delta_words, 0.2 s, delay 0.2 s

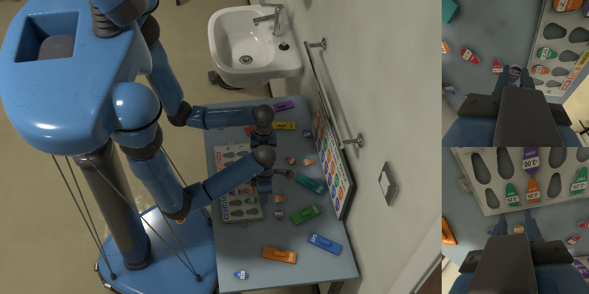R 94 1394 890, 0 100 0, -9 0 100, 40. L 103 1385 1061, 0 100 0, -100 0 -4, 27. Base. Camera 1440, -3 78 62, 100 4 0

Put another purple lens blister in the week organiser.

R right 21 up 1 away 2 tipaway 0 L left 51 down 2 near 43 ccw 47 close 4 B500500500
